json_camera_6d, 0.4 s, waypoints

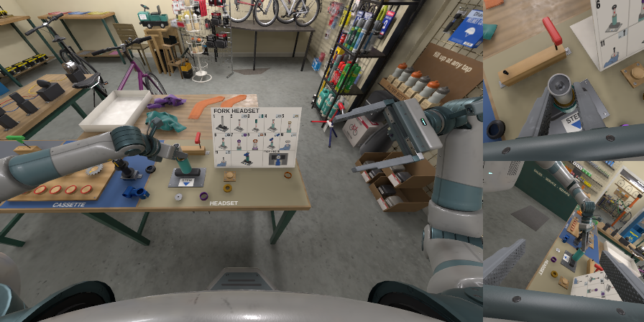R 273 -47 411, -96 24 15, -19 -94 27, 128. L -268 -28 707, 19 11 97, 94 26 -22, 35. Base. Head 0 50. Camera 675, 0 -64 -77
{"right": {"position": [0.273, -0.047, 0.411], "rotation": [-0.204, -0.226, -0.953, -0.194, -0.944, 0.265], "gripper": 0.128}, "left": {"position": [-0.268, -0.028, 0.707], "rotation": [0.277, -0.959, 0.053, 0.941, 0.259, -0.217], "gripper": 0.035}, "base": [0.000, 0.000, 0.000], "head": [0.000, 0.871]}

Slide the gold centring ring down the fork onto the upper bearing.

{"right": {"position": [0.273, -0.047, 0.411], "rotation": [-0.205, -0.225, -0.953, -0.194, -0.945, 0.265], "gripper": 0.128}, "left": {"position": [-0.268, -0.028, 0.708], "rotation": [0.277, -0.959, 0.053, 0.941, 0.260, -0.217], "gripper": 0.049}, "base": [0.000, 0.000, 0.000], "head": [0.001, 0.871]}
